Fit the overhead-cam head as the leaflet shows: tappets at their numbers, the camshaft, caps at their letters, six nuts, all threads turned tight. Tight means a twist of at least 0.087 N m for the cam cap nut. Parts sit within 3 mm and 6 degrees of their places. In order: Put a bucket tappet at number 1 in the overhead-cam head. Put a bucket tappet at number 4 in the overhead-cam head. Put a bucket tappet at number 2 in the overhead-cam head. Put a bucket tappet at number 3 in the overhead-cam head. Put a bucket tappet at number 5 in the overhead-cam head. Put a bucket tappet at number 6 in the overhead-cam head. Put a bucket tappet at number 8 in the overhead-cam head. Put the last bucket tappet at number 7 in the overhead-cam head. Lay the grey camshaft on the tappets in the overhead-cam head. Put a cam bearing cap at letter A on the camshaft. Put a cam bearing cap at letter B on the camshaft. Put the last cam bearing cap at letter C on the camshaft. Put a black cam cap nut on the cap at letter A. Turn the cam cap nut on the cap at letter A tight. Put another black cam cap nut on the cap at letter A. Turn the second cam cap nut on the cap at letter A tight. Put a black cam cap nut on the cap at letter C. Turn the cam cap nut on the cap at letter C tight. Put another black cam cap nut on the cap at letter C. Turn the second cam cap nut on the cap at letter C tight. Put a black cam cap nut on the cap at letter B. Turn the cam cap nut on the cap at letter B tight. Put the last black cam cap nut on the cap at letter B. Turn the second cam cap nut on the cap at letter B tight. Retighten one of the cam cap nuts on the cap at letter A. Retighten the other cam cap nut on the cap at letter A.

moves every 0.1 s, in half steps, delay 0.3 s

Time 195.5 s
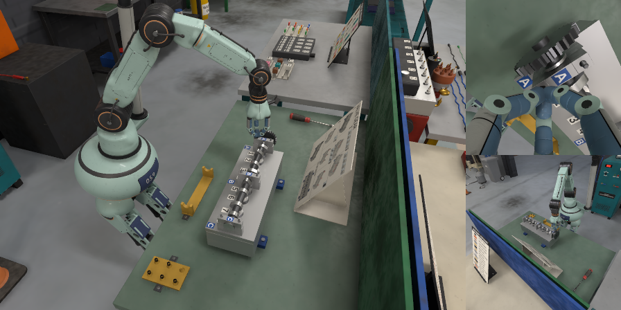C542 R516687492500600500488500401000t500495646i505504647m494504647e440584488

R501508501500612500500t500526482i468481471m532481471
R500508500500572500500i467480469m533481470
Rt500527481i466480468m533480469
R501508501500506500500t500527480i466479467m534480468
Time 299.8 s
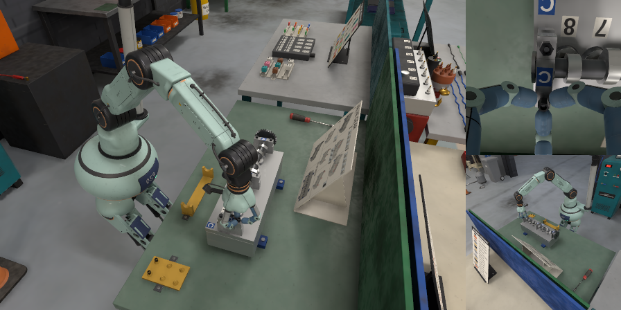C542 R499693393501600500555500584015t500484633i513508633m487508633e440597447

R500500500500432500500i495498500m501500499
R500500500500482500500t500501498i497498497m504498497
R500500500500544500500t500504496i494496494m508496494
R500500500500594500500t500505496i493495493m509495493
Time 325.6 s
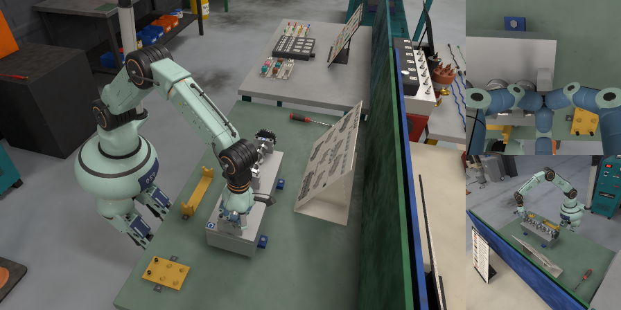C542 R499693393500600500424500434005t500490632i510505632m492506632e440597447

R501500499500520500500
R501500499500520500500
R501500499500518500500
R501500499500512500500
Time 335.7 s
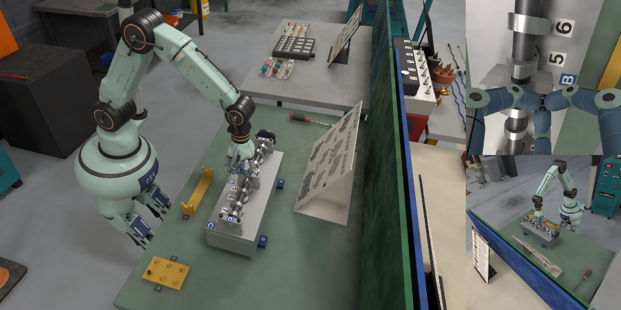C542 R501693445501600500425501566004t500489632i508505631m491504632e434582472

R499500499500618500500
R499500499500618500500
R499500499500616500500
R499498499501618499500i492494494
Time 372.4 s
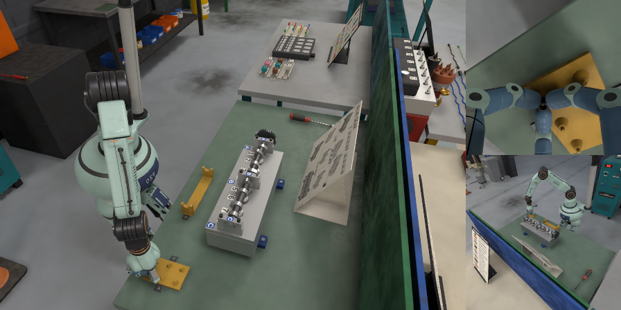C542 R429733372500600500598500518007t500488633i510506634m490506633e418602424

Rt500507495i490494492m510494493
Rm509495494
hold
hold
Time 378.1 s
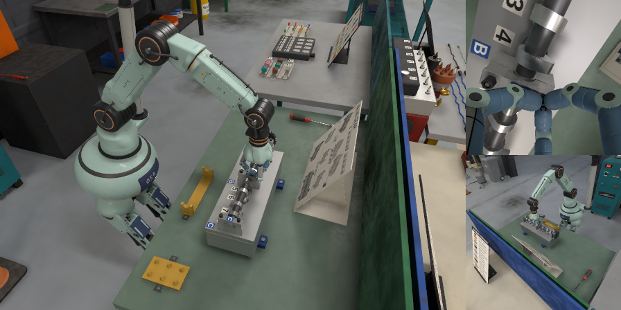C542 R514693440501600500582500442005t500489631i509505632m491505632e443589468

R499498501500616500500
R499498501500618500500
R499498501500618500500i491495494m508494494
R499498501500618500500
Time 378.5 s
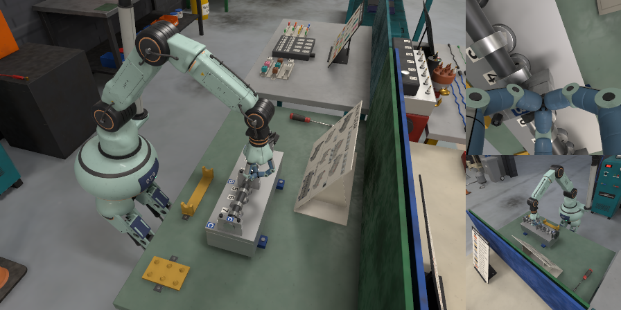C542 R514693440500600500518500402005t500489631i509505632m491505632e443589468

R500498500500618500500
R500498500500618500500
R500498500499618501500
R500498500499608501500
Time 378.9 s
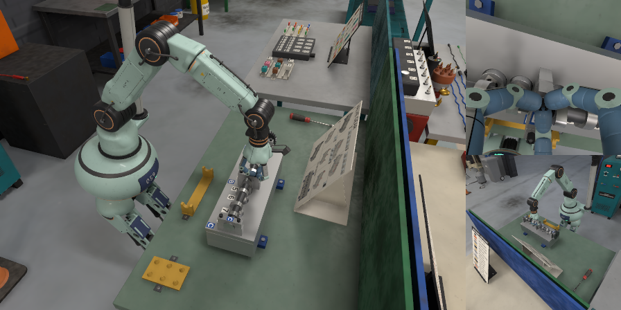C542 R514693440500600501428501430005t500489631i509505632m491505631e443589468

R500498500500566500500
R500498500500526500500
hold
hold
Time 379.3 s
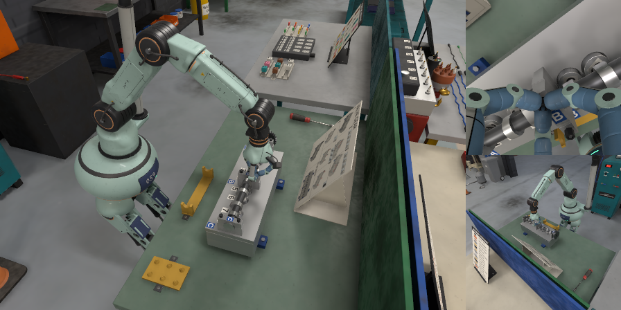C542 R514693441500600501400500503005t500489631i509505632m491505632e443589468

R500498500500498500500t500505497i493496495m506496495
Rt500502499i497499499m502498499
Rt500499500i501500500m499500500
R500498500500492500500t500497500i503501500m497501500
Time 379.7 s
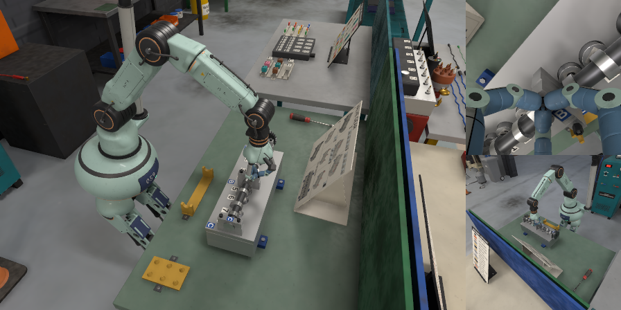C542 R514693440500600501400500509005t500489631i509505632m491505632e443589468

R500500500500450500500t500497499i503501499m497502499
R500500500500406500500
R500500500500388500500i502502500
R500500500501382499500t500499501m499501501
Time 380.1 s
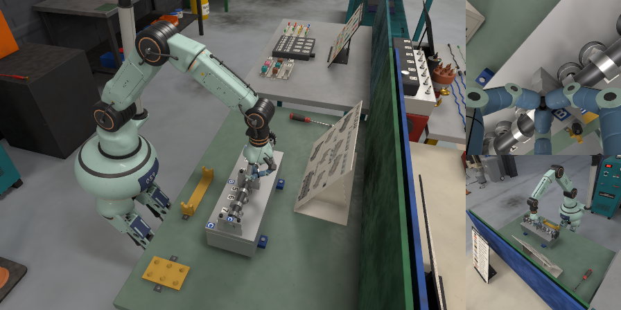C542 R514693440500600501400500506008t500487632i511505633m489505632e443589468

R500500500501380499500m499501501
R500500500500382500500
R500500500500382500500
R500500500500380500500
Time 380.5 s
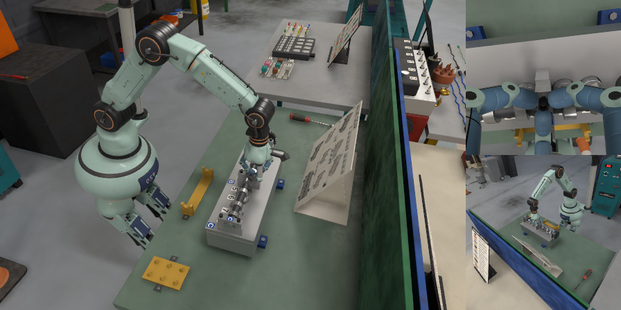C542 R514693441500600501433501426014t500485632i513507632m487507632e443589468

R500500500500380500500
R500500500500382500500
R500500500503382500500
R500500500501382501500
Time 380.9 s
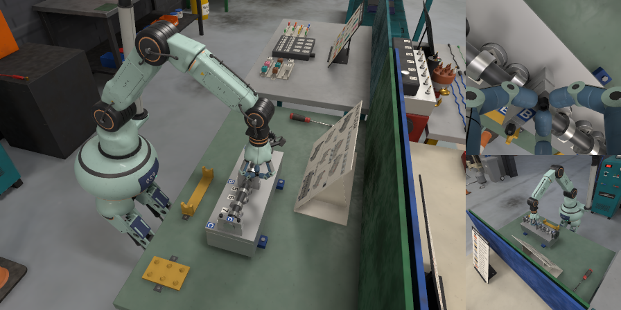C542 R514693440500600500515500401015t500484632i513508632m487508632e443589468

R500502500500380500500
R500500500500382500500
R500500500500380500500
R500500500500380500500
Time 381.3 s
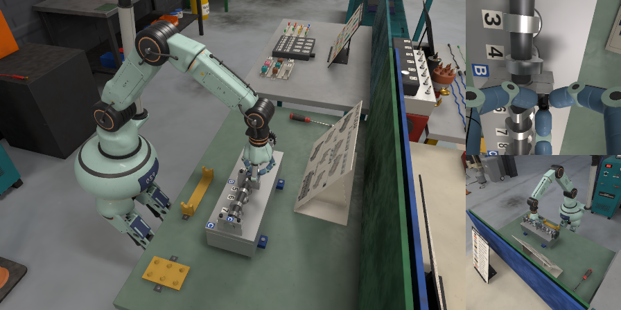C542 R514693440500600500586500449015t500484632i513508632m487508632e443589468

R500500500500382500500
R500500500500384500500
R500500500500380500500
R500500500500380500500
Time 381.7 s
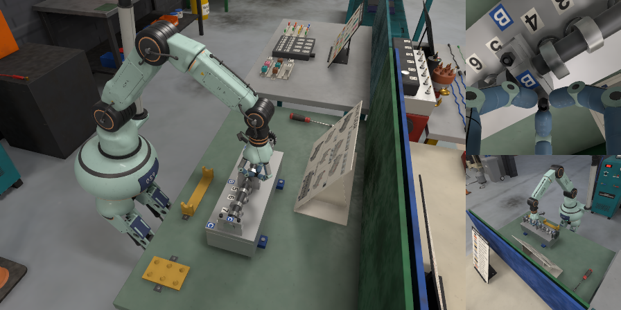C542 R514693440500600500594500535015t500484632i513508632m487508632e443589468

R500500500500380500500
R500500500500382500500t500505500i496498500m504498500
R500500500500382500500
R500500500500390500500i496498500m504498500
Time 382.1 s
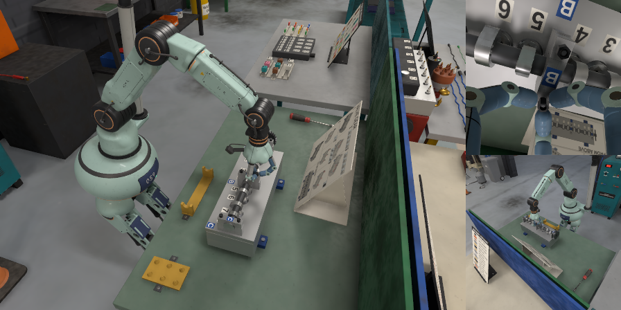C542 R514693440501600500542500591015t500484632i513508632m487508632e443589468

R500500500500430500500t500499500i496498500m504497500
R499500501500482500500t500500499i499499499m501499499
R499500501500544500500t500503497i496497496m505498496
R500500500500594500500t500507496i492495493m508496493
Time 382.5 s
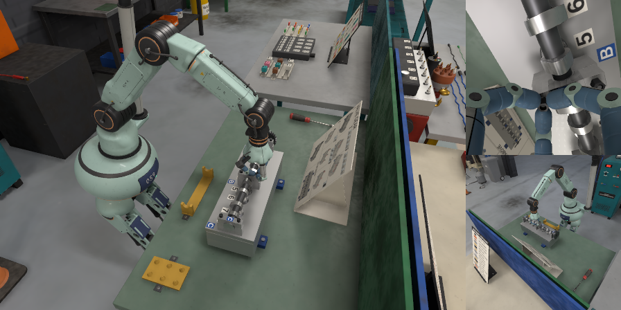C542 R514693440501600500458500591008t500488633i510506633m489506633e443589468

R500500500500616500500t500509495i490495492m510495492
R500498500500620500500
R500498500500618500500t500507496i491495494
R500498500500618500500
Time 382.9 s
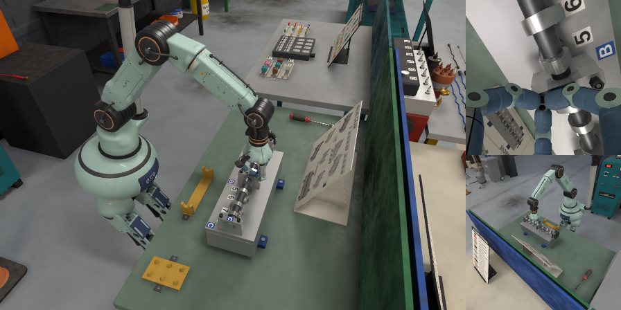C542 R514693441501600500492500600005t500489632i509505632m491505632e443589468

R500498500500620500500
R500498500500620500500m509494493
R499498499500618500500
R499498499500620500500
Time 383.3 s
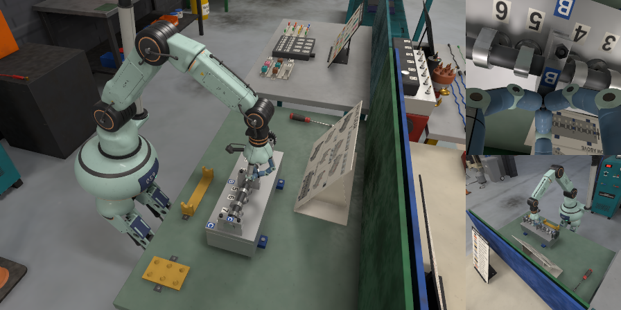C542 R514693441501600500572499569005t500490632i509505632m491506632e443589468

R500498500500620500500
R500498500500620500500
R497498500500618500500
R497498500500620500500
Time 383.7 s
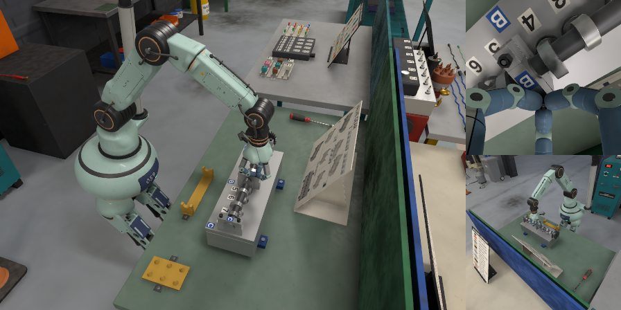C542 R514693441501600500599499487005t500490632i509505632m491506632e443589468

R500498500500620500500
R500498500500618500500
R497498500500620500500
R497498500500620500500
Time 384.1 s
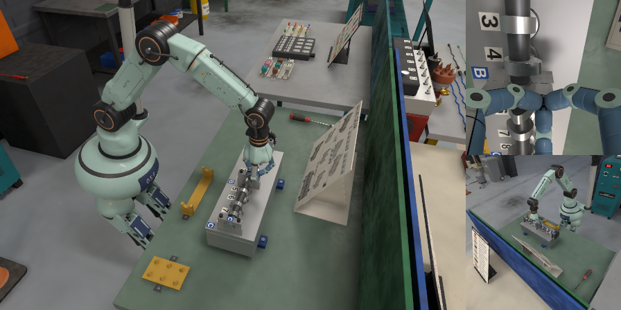C542 R514693440500600500552500415005t500490632i509505632m491506632e443589468

R499498501500618500500
R499498501500618500500
R499498501499618501500
R499498501499620501500t500505497i493496495m507495495
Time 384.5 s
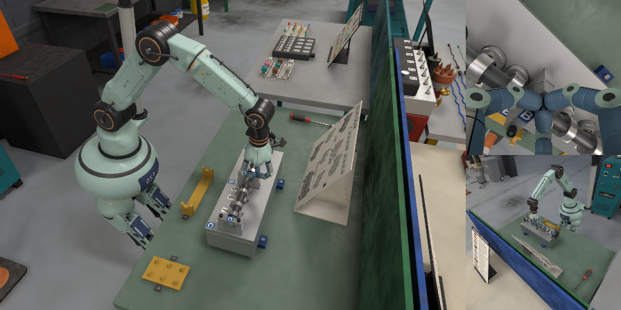C542 R514693440500600501467501406005t500490632i509505632m491505632e443589468

R499498501500620500500t500502499i497499498m502498498
R499498501500610500500t500499500i501500500m499501500
R500498500499570501500t500497500i502502500m497502500
R500500500499520501500t500496500i503502500m497502500
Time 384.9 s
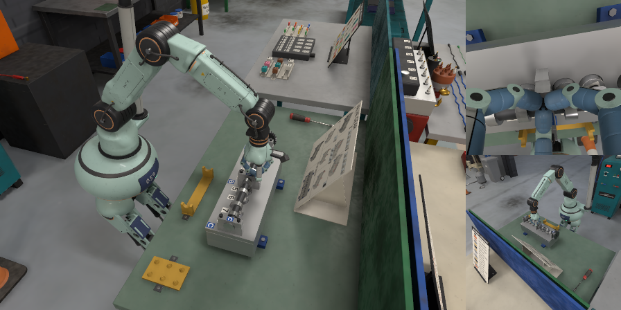C542 R514693440500600501406500467005t500489632i509505632m491505632e443589468

R500500500500456500500t500497499
R500500500501406499500i502501500
R500500500501386499500t500499500m499500500
R500500500500380500500i501501500m499500500
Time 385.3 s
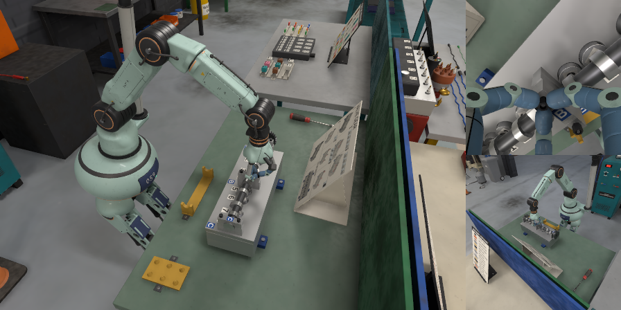C542 R514693441500600500400500502012t500486632i512507632m488507632e443589468

R500500500500382500500
R500500500501380499500
R499500499501380499500
R499500499500382500500
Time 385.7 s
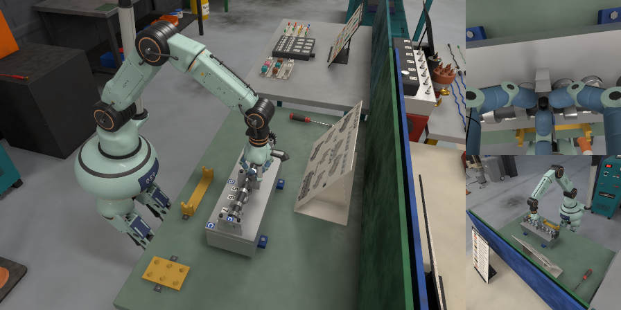C542 R514693441500600500432500427015t500484632i513508632m487508632e443589468

R500500500500384500500
R501500501500382500500
R500500500500380500500
R500500500500382500500
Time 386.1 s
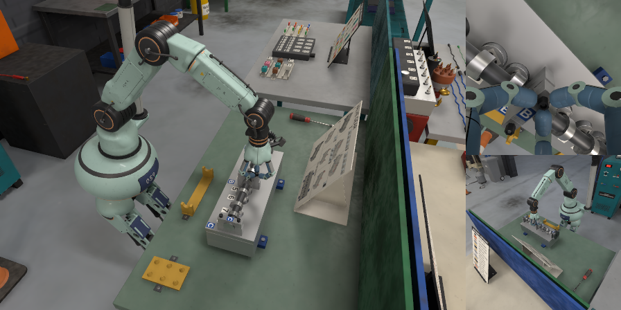C542 R514693440500600500504500400015t500484632i514508633m487508632e443589468

R500500500501382499500
R500500500500380500500
R500500500500382500500
R500500500501380501500
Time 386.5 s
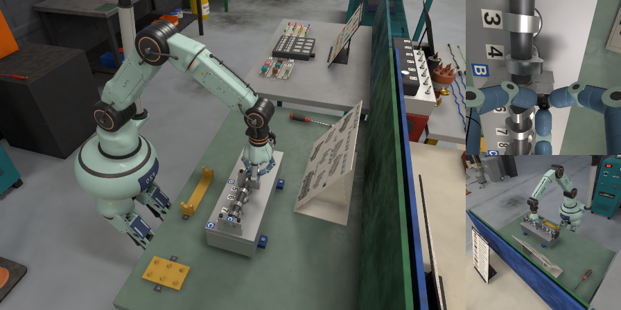C542 R514693441501600500586500449015t500484632i514508633m487508632e443589468

R500500500500382500500
R500500500500380500500
R500500500500382500500
R500500500500382500500
